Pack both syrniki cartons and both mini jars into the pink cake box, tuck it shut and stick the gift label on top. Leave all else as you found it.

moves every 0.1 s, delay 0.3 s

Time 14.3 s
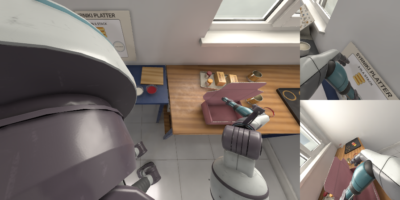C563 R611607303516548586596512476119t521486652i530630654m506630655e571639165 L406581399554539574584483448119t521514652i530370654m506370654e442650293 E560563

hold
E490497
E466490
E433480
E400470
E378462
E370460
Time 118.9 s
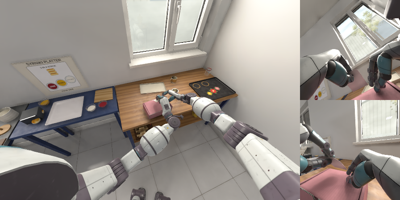C548 R532674412426567494454455576006t519544653i530570655m506571655e607609297 L520660396464550579521587454000t522451653i530435654m506434654e457655266 E511548

R483495495t507505500 L503517492
R480498494t506505499 L502511494
R480499495
R483502495
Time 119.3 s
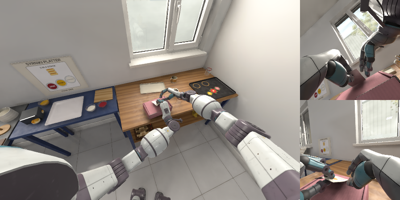C548 R528669413426567494453455576008t516541654i530570655m506571655e608608298 L521670394464550579521587455000t522451653i530435654m506434654e458655265 E511548

R487505493
R494509492
R500512492 L500501500
R503517494
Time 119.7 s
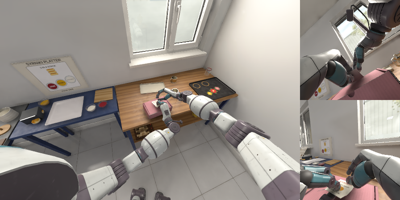C548 R520669411426567494453455576004t521545653i530570655m506571655e608609297 L522671393464550579521587455000t522451653i530435654m506434654e458655264 E511548

R501519497
R500513499
hold
Rt498496501m499501500
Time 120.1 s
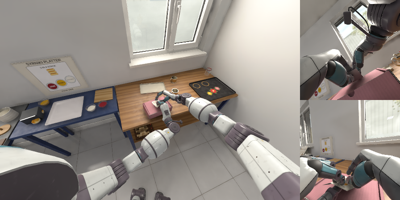C548 R520674408426567494454455576003t522547653i530570655m506571655e607612295 L522672393464550579521587455000t522451653i530435654m506434654e458655265 E511548

hold
Rt497495502m499500501 Lt501492498i499504499
Rt497493502 Lt500497499i500501499m500501499
R499508500 Lt500501500i500500499m500499500
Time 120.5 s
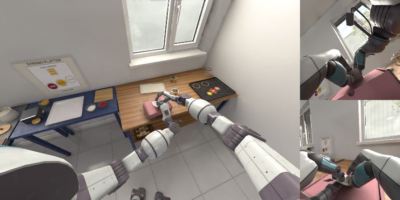C548 R520675409426567494454455576001t523549652i530570655m506571654e606612296 L522672393464550579521587454000t522451653i530435654m506434654e458655265 E511548

Rt497492502 Li500499500
Rt496491502 Lt500501500i500499500m500499500
Rt496490502 Lt500501500i500499500m500499500
Lt500503500i500497500m500497500
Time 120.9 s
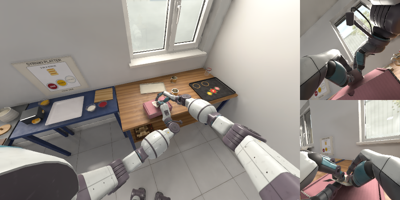C548 R520675409425566494454454576001t523549653i530570655m506571654e606612296 L522672393464550579521587454000t522452653i530434654m506433654e458655265 E511548

Rt496489502 Lt500508499i500492500m500493500
Rm499500501 Lt500510500i500491501m500492501
Rt495488502 Lt500509500
Rt495488502 Lt500506500
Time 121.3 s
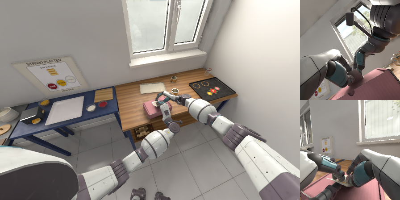C548 R520675409425566494454454576001t523549653i530570655m506571654e606612296 L522672393464550579521587455002t522454653i530432654m506431654e458655265 E511548

Rt495487502
Lm500499500
Rt495487502 Lt500499500
Rt495487502
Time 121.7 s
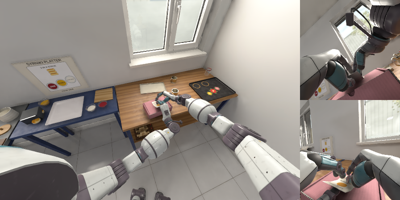C548 R520675409425566495454454576002t522548653i530570655m505570654e606612296 L522672393464550579521587455020t521464653i530424655m506424655e458655265 E511548

Rt495486503 Lt500498501
Rm500502502 Lt500497501
Rt495486503
Rt495485503 Lt500497500
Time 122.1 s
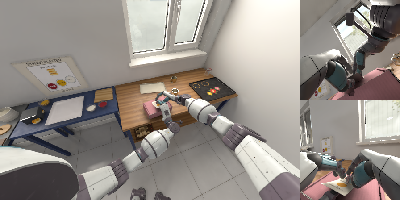C548 R520675409425566495454454576002t522547652i530570655m505570654e606612296 L522672393464550579521587455020t521464653i530424655m506424655e458655265 E511548

L500500503
Rt494484503m500503502
hold
Rm500504501
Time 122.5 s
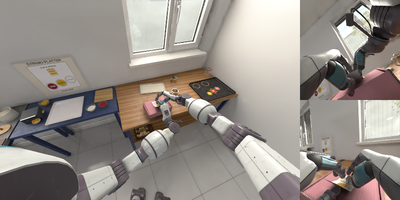C548 R520674409425566495454454576002t522547653i530570655m506569654e606612296 L522672393464550579521587455017t521461654i530424655m506424655e458655265 E511548

Rt493483502
Lt500500499
L501500500
Rt492482503 L502500497
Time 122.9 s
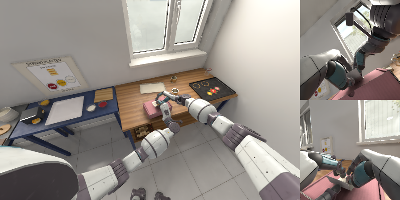C548 R520675409425566495454455576003t523547653i530570655m506571655e606612296 L522672393464550579521587455016t521461654i530424655m506424655e458655265 E511548

Rt495487503m500499500 L504500493t501500500
Rt498498501i500497499m500497499 L506499490
Rt498505498i500495498m500495498 L507498487
L508498484t500497499
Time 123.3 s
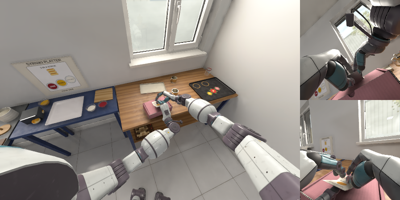C548 R520675409426567494454455576004t523547652i530570655m506573655e607612295 L522672392464550579521587455018t521462653i530424655m506424655e458655264 E511548

Rt496498501i500503501m500497499 L508498484
Rt498495502 L507499484t499498500
L506500486
Rm500496499 L505501490
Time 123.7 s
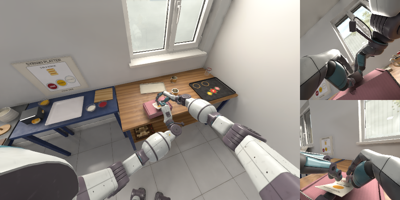C548 R520675409426567495454454576000t522550651i530567653m506573655e606613295 L525671387464550579521587455017t522461653i530424655m506424655e459656261 E511548

Rt499494502 L503501495
Rt499493502m500495499
Rt499492502 Lt500501500
Rm500494499
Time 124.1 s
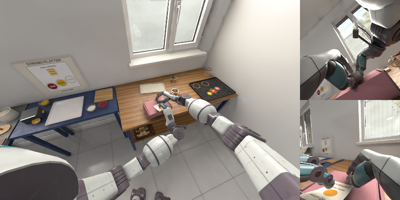C548 R520675409426567495454454576002t522549652i530571655m506573655e606613295 L527670381464550579521587455015t521460653i530424655m506424655e459657258 E511548

Rt498491502
Rt498491502 Lt500501500
Rt498490502m499495498
L501501500
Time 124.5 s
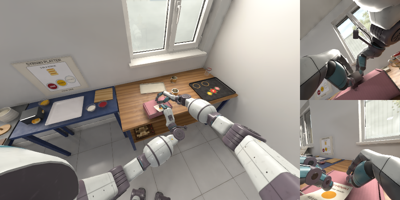C548 R520675409426567495454454576002t522548652i530571655m506572655e606612295 L527670381464550579521587455016t521460653i530424655m506424655e460657258 E511548

Rt498490502
Rt498490502m500495498 L500501500
hold
Rt498489503
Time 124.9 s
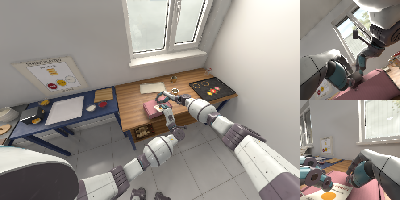C548 R520675409425566495454454576003t522547653i530571655m505571655e606612296 L528670381464550579521587455017t521461653i530424655m506424655e460657257 E511548

hold
R500505498t498488503m501494498
R500498498m501494497
R499494500t497488502 L499500505
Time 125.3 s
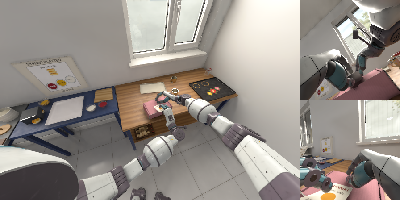C548 R520675409425566495454454576003t522547653i530571655m505571655e606612296 L528671381464550579521587455017t521461653i530424655m506424655e460657257 E511548

R496492504t497489501m500502500 L496498511
R492495508t498495500m500504502 L493497516
R489499511t501506499m500505502 L492499518t501500501
R491502510t502509498 L492502517
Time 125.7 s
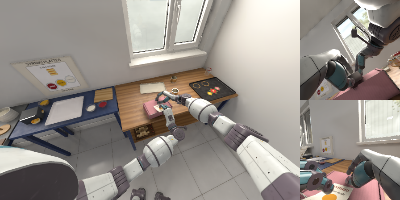C548 R519673408426567494453455576010t520538655i530571655m506566652e608611295 L527670382464550579521587455017t521461653i530424655m506424655e459656258 E511548

R496502505t502509499 L493504516
Rt501505499 L495504513
L497503508
L497504506
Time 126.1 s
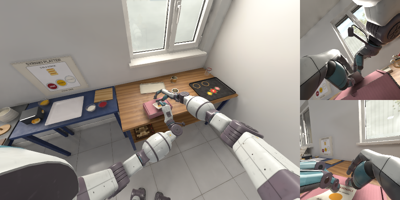C548 R516672412426567494453455576008t521542654i530571655m506571654e603610299 L524670389464550579521587455017t522461654i530424655m506424655e459655262 E511548

L496504508t500500499
R500501500 L496503507t499500499
L498502503
L500502500
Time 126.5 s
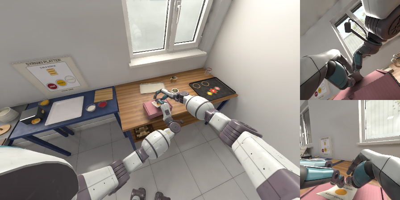C548 R516672413426567494453455576005t522545653i530571655m506571654e603610299 L522671394464550579521587455017t522461654i530424655m506424655e458655265 E511548

hold
hold
hold
hold
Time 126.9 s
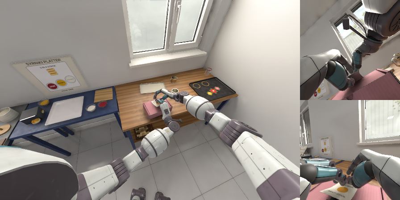C548 R516672413426567494453455576005t522545653i530571655m506571654e603610299 L522671395464550579521587455017t521461653i530424655m506424655e458655266 E511548

hold
L500501499
hold
hold
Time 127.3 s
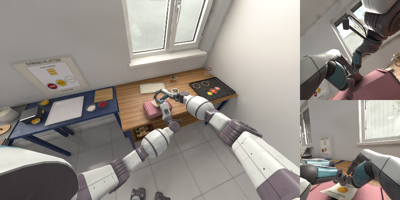C548 R516672413426567494453455576005t522545653i530571655m506571654e603610299 L522671395464550579521587455017t521461653i530424655m506424655e459655265 E511548

hold
R497504502502498500500
R496508504505496500500
R496510503504496500500
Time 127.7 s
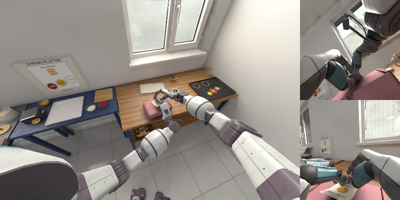C548 R516672413426567494453455576005t522545653i530571655m506571654e603610299 L522671395464550579521587455017t521461653i530424655m506424655e458655265 E511548

R497509502
R499509501
R499510499500500500500t497497501 Lt501500500
R499509499
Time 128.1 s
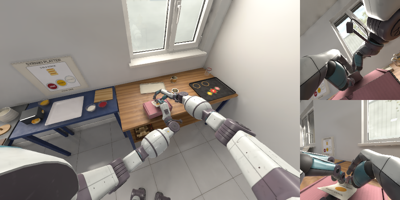C548 R515674414426567494450452572003t523547653i530571655m506571654e597611301 L522671395464550579521587454017t521461653i530424655m506424655e459655265 E511548

Rt494492502
Rt493490502
Rt492488503
Rt491487503
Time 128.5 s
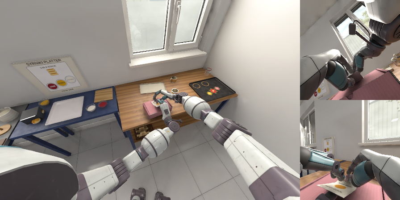C548 R515676414426567494450451572000t526552651i530571655m506571654e596612302 L522672395464550579521587455017t522461653i530424655m506424655e458655266 E511548

Rt490486503 Lt500499500
Rt490485503
Rt489484503
Rt489483503
Rt488482503
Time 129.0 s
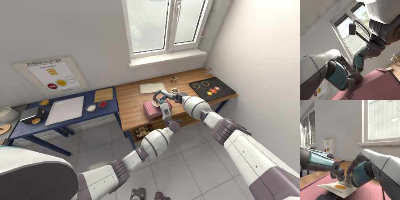C548 R515675414426567494450451572000t525551652i530571655m506571654e596612302 L522672395464550579521587455017t522461653i530424655m506424655e458655266 E511548

Rt488481503
R500509500t488480503 L500500501499500499500
R500510500t488480503 L501500499498500499500
Rt487479503 L501499498498500499500
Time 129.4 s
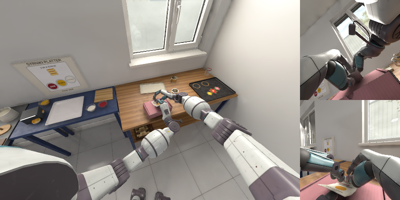C548 R515675414426567494450451572001t524550652i530571655m506571654e596612302 L522671395464550579521587455016t522461653i530424655m506424655e458655266 E511548

Rt487478503 L502500498498500499500
Rt486477503 L502500499498500499500
Rt486476503 L502500498498500499500
Rt485475503 L502500498498500499500
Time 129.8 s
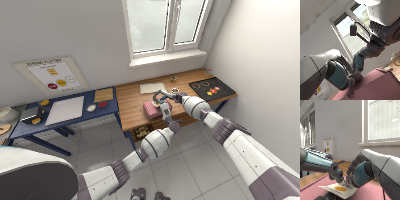C548 R515675415426566494450451572001t524550652i530571655m506571654e596612303 L522671394465553577522585452016t522461653i530424655m506424655e459655265 E511548

Rt485475503 L502500498498500499500
Rt485474503 L502499499
Rt484474503 L501500501499500500500
Rt484473503
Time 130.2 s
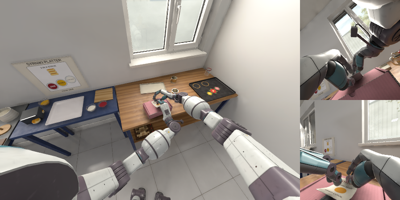C548 R514675415425566494450451572001t523549652i530571655m506571654e596612303 L523671392465555576523583450016t522461653i530424655m506424655e459656263 E511548

Rt484473502
Rt484473502
Rt484472502
Rt484472502 L501500503
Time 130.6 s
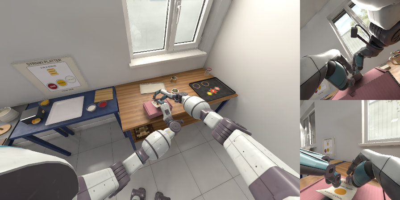C548 R514674415425566494450451572003t522548653i530571655m506571654e596612303 L523671392465556575523583449016t522461653i530424655m506424655e460656263 E511548

L501500504
Rt484472501
hold
hold
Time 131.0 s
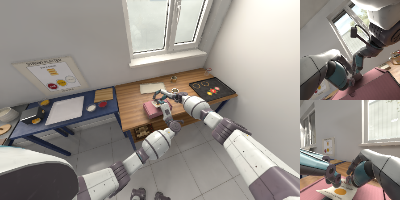C548 R514674415425566494450451572003t522547653i530571655m506571654e596612303 L523671392465556575523583449016t522461653i530424655m506424655e460655263 E511548

hold
L502500498499500499500t499502500i500497500m500497500
L504500493497500499500t499506500i500493500m500494500
L505500491496500499500t500509500i500490500m500491500
L504499490497500499500t500511500i500489500m500489500
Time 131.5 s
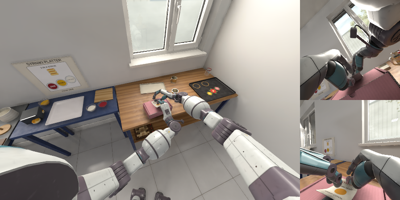C548 R514674415425566494450451572004t522546652i530571655m506571654e596612303 L523671392465556575523583449016t522461653i530424655m506424655e460656263 E511548

R503512497 L500495488497500499500t500512500i500489500m500489500
R504510495 L493491484498501499500t500512500i500489500m500489500e487504487
R505509493 L477484482500503500500t500510500i500491500m500491500e467505484
R506509492 L461481482502506500500m500494500
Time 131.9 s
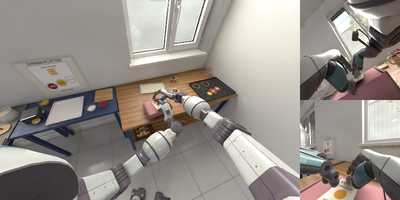C548 R514674415425566494450451572004t522546652i530571655m506571654e596612302 L525670387467560573525580445038t521471653i530413655m506413655e460657258 E511548

R505509491t487473503 L449481488504509501500
R505510491t489474503 L444485492505511501500
R505511491t491474503 L442488495505513501500e415487490
R505512491t493474503 L442488496505513502500e412479493
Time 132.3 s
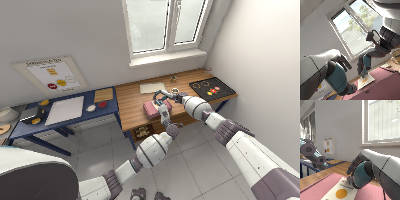C548 R515674412426566494450451571004t518546652i530571655m506571654e600612300 L514663379472560575522580444059t521482653i530403655m506402655e440658250 E511548

R505512491t494474503 L442487496506513502500e413472493
R505512490t495474504 L447488495505513501500e422468493
R504511490t496474504 L467494497503508500500e451478496
R504511490t496474504 L489498500e483492499
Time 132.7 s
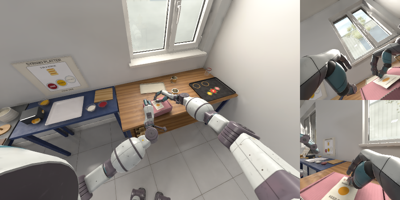C548 R517674410426567495450450571004t517546652i530571655m506571654e603613298 L490656376485553583510585447060t521482653i530402655m506402655e404650245 E511548

R504512490498500500500t497474503 L500501502
R504511490
R504511490t496474503
R503510490t496474503
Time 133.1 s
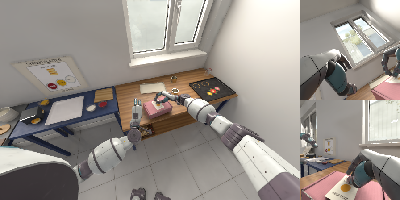C548 R518674407426567495450451571004t519546653i530571655m506571654e606613295 L479653375494550586504586450060t521482653i530402655m506402655e391644244 E511548

R503510489
R503510489
R504510490
R504510491499501499500t494477503
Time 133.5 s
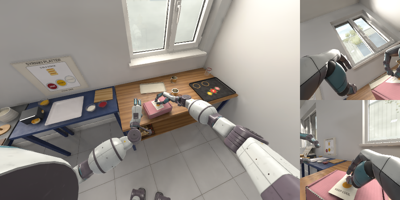C548 R519674404426567494451451572004t521546653i530571655m506571654e609613293 L478653375493550586504587450060t521482653i530402655m506402655e392644244 E511548

R503510491t493478503
R503510490t492479503
R504510490
R504510490t492480503
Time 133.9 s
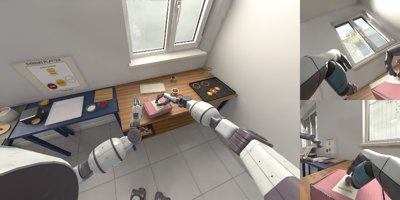C548 R520674401426567495451451572007t524544653i530571655m506571654e612614290 L478653375493550586504587450060t521482653i530402655m506402655e391644244 E511548

R503510490499500500500t491480503
R503510491
R502509493
R501509495499500499500t492478502
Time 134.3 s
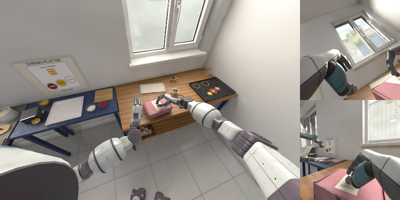C548 R522674399426567495451451572005t523545653i530571655m506571654e615614288 L478653375493550586504587450060t521482653i530402655m506402655e391644244 E511548

Rt492479502
hold
hold
hold
